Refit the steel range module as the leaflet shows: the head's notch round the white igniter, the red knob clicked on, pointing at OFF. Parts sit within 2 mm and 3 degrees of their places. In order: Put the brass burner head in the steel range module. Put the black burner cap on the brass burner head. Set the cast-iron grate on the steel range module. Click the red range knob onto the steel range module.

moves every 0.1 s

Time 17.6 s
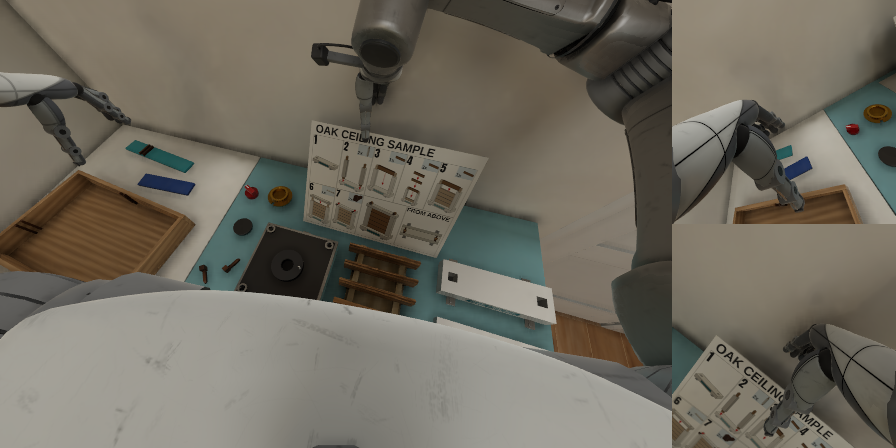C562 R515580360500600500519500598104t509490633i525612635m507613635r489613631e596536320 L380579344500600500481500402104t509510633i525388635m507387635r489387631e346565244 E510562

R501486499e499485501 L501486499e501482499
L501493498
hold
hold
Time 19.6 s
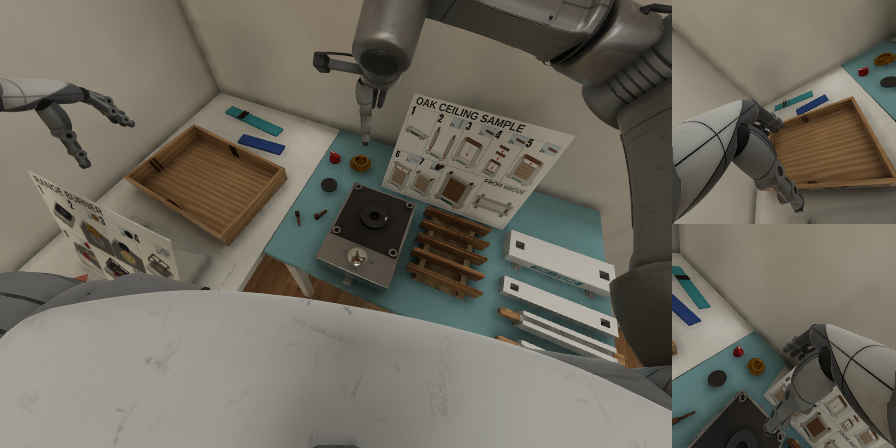C561 R516582360500600500519500598104t509490633i525612635m507613635r489613631e600537321 L381581344500600500481500402104t509510633i525388635m507387635r489387631e349565246 E510562

B481516508
B490508504
hold
hold
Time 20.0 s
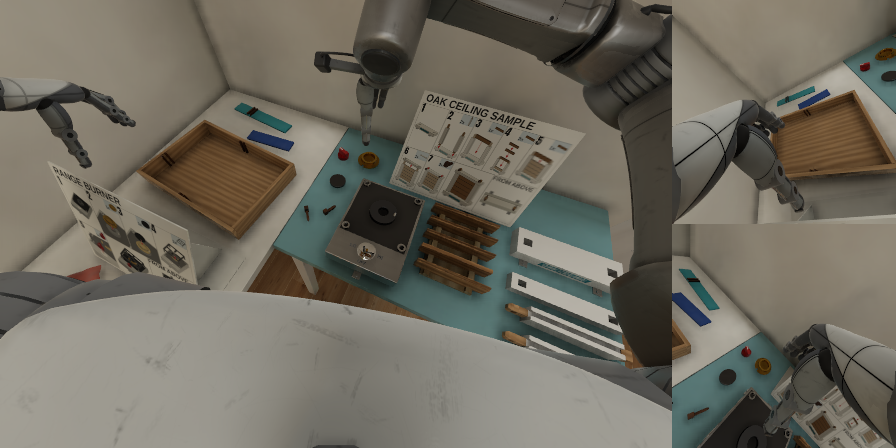C561 R516582360500600500519500598104t509490633i525612635m507613635r489613631e598537320 L381581344500600500481500402104t509510633i525388635m507387635r489387631e346564244 E510562

hold
hold
hold
hold
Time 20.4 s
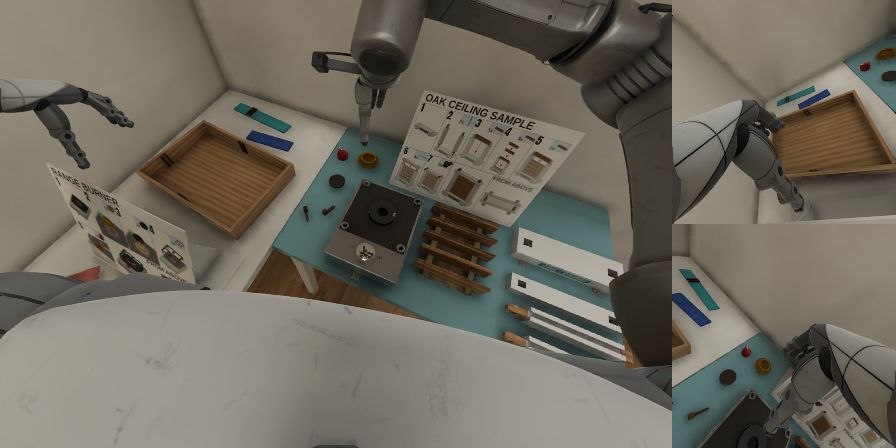C561 R515582360500600500519500598104t509490633i525612635m507613635r489613631e597537320 L380581344500600500481500402104t509510633i525388635m507387635r489387631e346565243 E510562

hold
hold
hold
Lr500503500
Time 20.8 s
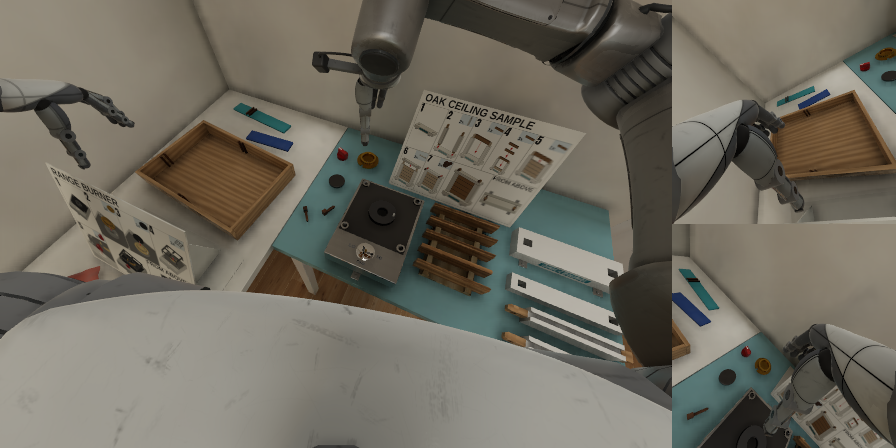C562 R515582360500600500519500598104t509490633i525612635m507613635r489613631e596537320 L380581344500600500481500402104t509510633i525388635m507387635r489387631e346565243 E510562

Lr499526500
L500499498i501500500r499558481
Lr500561454
Lr501535447
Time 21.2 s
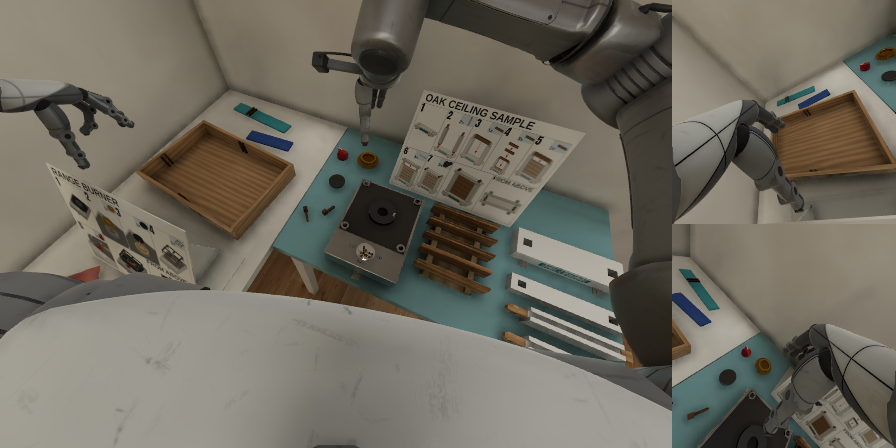C562 R515582360500600500519500598104t509490633i525612635m507613635r489613631e597537320 L380581344500600500481500402104t509510633i526388635m507387635r488453597e346565243 E510562

Lr502511466
Lr501502488
Lr501500494
R503499498 L503500499t501496501i500503501m500502500
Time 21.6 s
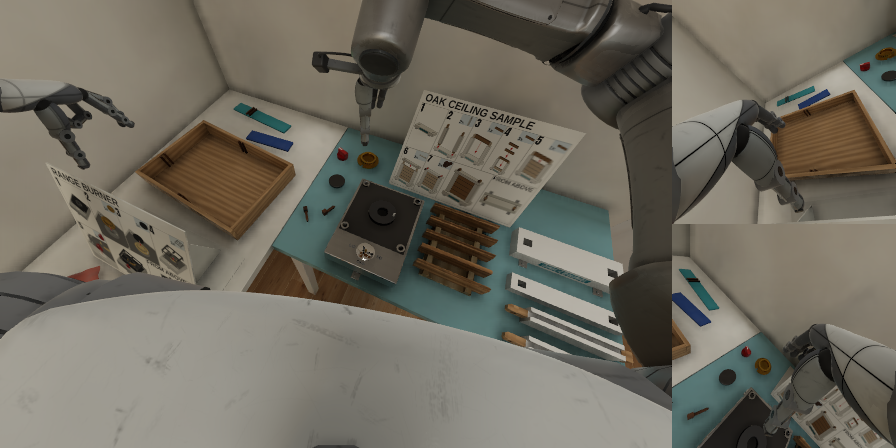C562 R515582360500600500519500598104t509490633i525612635m507613635r489613631e597537320 L380581344500600500481500402104t509510633i526388635m507388635r490457573e346565243 E510562

R513499495 L511503503500503500500t501493501i500506501m500506500
R525500492 L521507507500506500500t502490500i500509500m500509500
R537501490 L531511511500508500500t502490500i500510500m500510500
R545501489 L537514513501510500500t501496500i500508499m500505500
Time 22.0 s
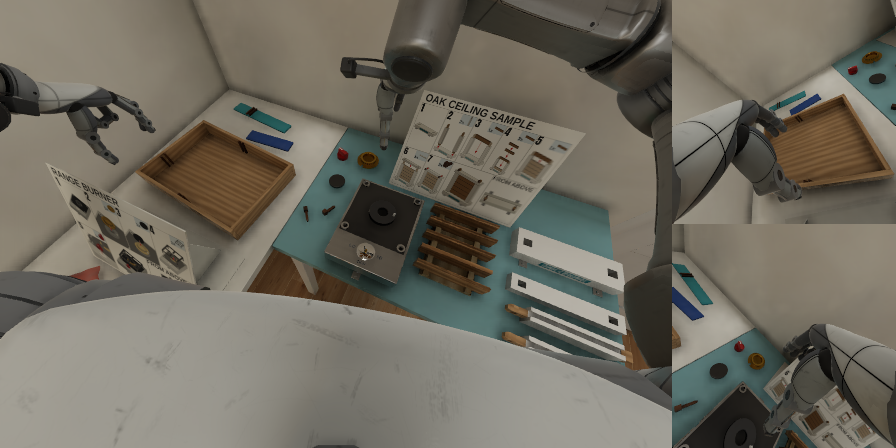C562 R527582357500600500519500598104t509490633i525612635m507613635r489613631e606537315 L390586348500600499472499404083t511498634i526400636m506398635r490456572e346563248 E510562

R549501488 L540516514501511500500t500488501i500505501m500508500r500500498
R550502486 L541517515501511500500t500499500i500499500m500501500r500500499
R550502486 L542518515501511499500t500499500i500501500m500503500
R550501487e541501460 L542518516501511499500t500488500i499508500m500507500r500500499
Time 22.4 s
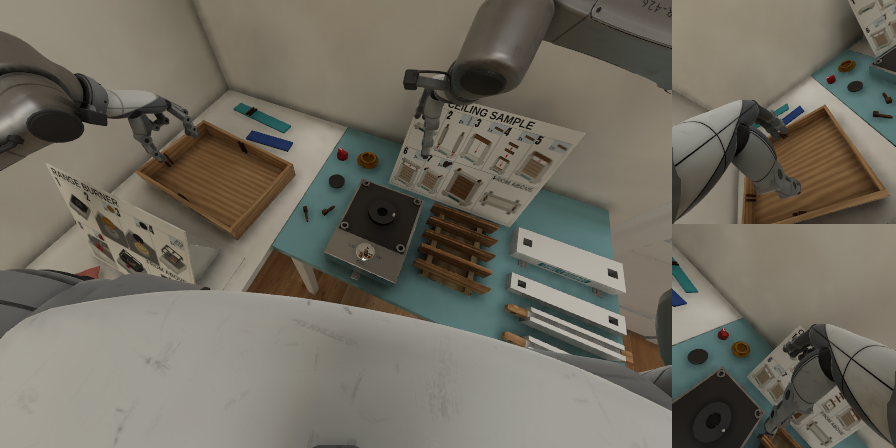C562 R549583351500600500519500598104t509490633i525612635m507613635r489613631e625536300 L408594355499600499456499410075t511494634i526403636m506402635r490456571e345558260 E510562

R550501487e539503457 L542517516501511499500t500501500i500499500m500502500r500500501
R551502486e536499454 L542517516501512499500t500501500i500499500m500501500e508505539
R551502486500500500500 L542517516501512499500t499507499m500497500e512519540
R550501487 L541517515501511499500e516529540
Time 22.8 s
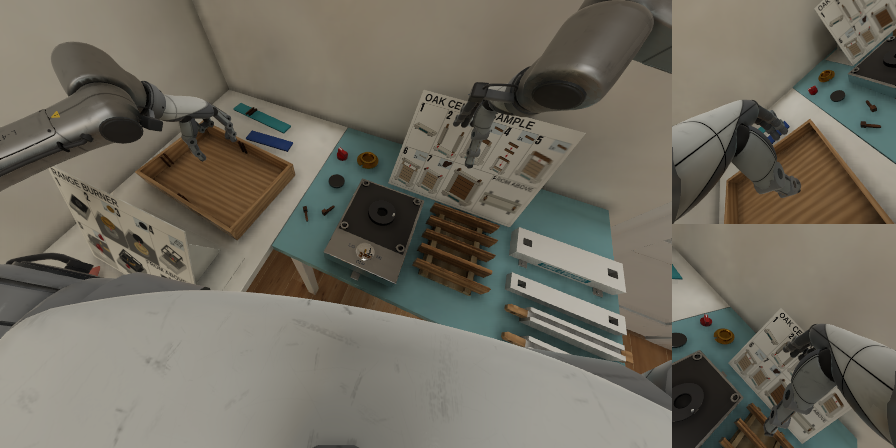C562 R570584345500600500518500598104t509490633i525612635m507613635r489613631e640535279 L426602362499600499441499419073t511493634i525404636m506404635r490456572e348559277 E510562

R547500488 L538515514501510499500
R542501488 L535514513501510499500
R533501491 L528511511501508499500
R523500493 L520508507501505499500
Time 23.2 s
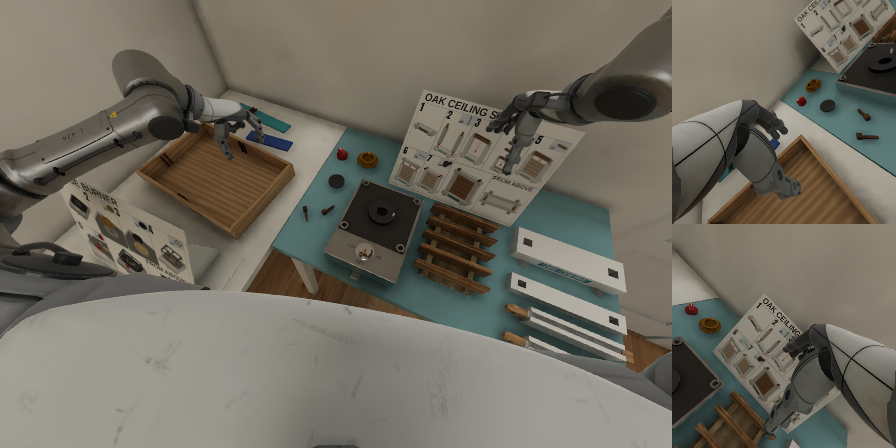C561 R587585341500600500519500598104t509490633i525612635m507613635r489613631e648532260 L439608368500600500431500427075t511494634i525404636m506403635r490456572e356570291 E510562

R511500496 L510504503
L503500500500501500500
hold
L499499499
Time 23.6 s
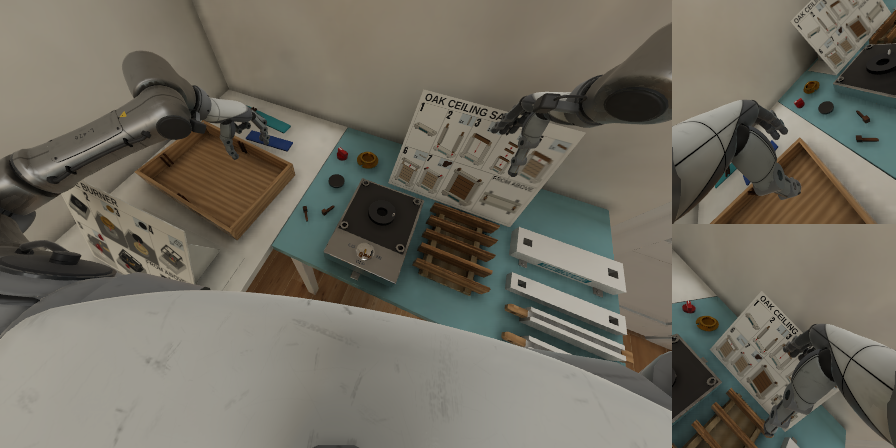C562 R588585341500600500519500598104t509490633i525612635m507613635r489613631e649531257 L441608368500600500430500428075t511495634i525404636m506403635r490456572e358572293 E510562

hold
hold
R500499498 L500498498
R500498498 L499498497
hold
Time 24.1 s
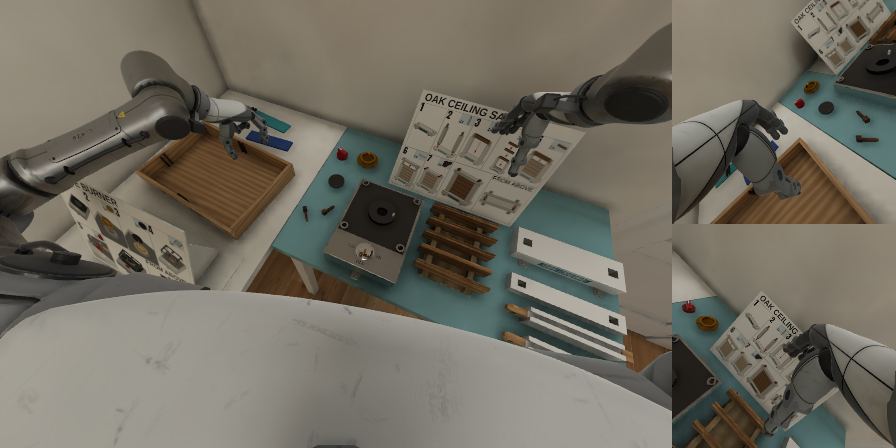C562 R588585341500600500519500598104t509490633i525612635m507613635r489613631e649531257 L441608368500600500430500428075t511495634i525404636m506403635r490456572e357572292 E510562

hold
hold
hold
Le497484503
Le494469504
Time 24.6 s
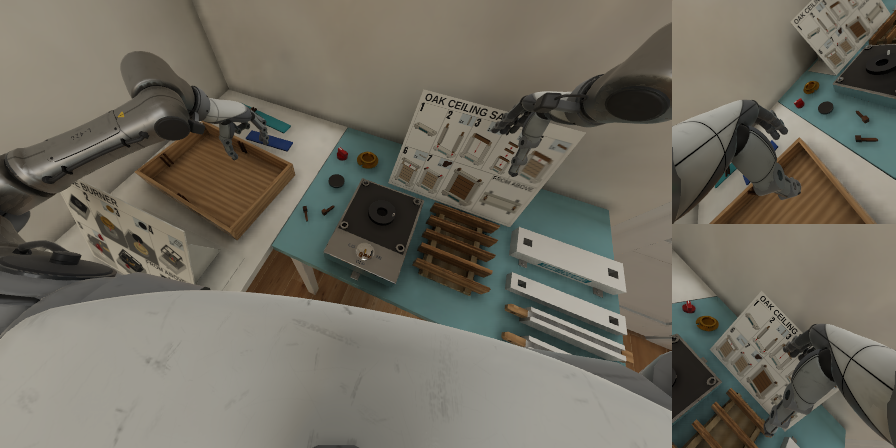C562 R588585341500600500519500598104t509490633i525612635m507613635r489613631e649531257 L441608368500600500430500428075t511495634i525404636m506403635r490456572e357569293 E510562

L500498499e494465504
R500500498 Le496465505
Le497473503
hold
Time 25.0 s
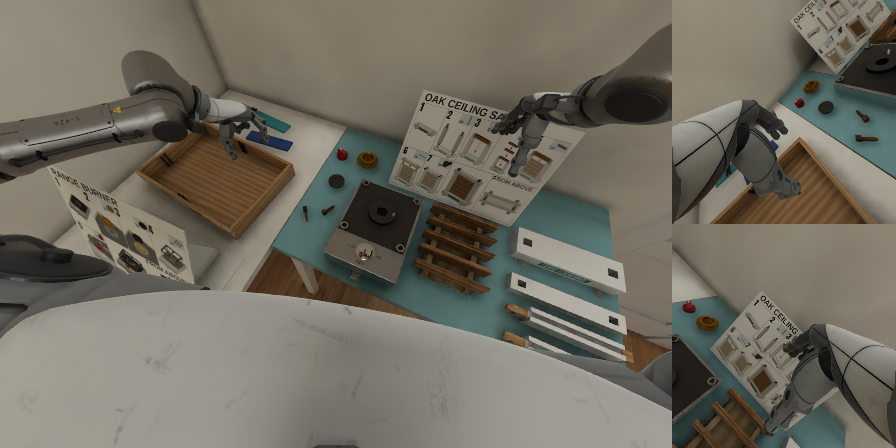C562 R588585340500600500519500598104t509490633i525612635m507613635r489613631e649531257 L441608368500600500430499428075t511495634i525404636m506403635r490456572e354554294 E510562

hold
hold
hold
L511500503500503500500
